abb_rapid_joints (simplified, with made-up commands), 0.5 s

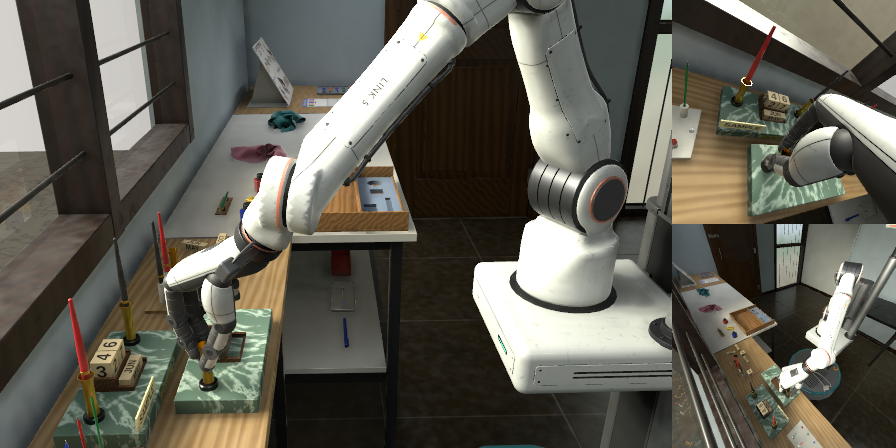R joints -26 19 113 135 -44 -70, 629 167 85, 3 0 -100, 87 -50 2, 0, tips 36 57 176, 23 90 177, 5 64 178, -14 60 88, -31 57 79. Torso joints 478. Base. Camera 458 903 592, -2 -92 -39, -100 2 -1
MoveAbsJ [-26.2,19.3,112.7,135.5,-44.0,-69.6], v10, fine, tool0;
g_MoveTo 0.0;
Set_thumb [36.0,57.1,176.0];
Set_index [22.6,89.9,177.2];
Set_middle [5.1,64.3,177.6];
Set_ring [-14.0,59.7,88.4];
Set_little [-30.9,57.0,79.2];
Set_torso [478.3];
Set_base [0.0,0.0,0.0];

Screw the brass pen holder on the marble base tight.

MoveAbsJ [-26.2,19.4,112.7,135.4,-44.0,-69.6], v10, fine, tool0;
g_MoveTo 0.2;
Set_thumb [11.0,58.9,175.6];
Set_index [39.4,71.7,177.3];
Set_middle [13.0,85.2,176.9];
Set_ring [-14.0,59.7,88.6];
Set_little [-30.5,57.0,79.2];
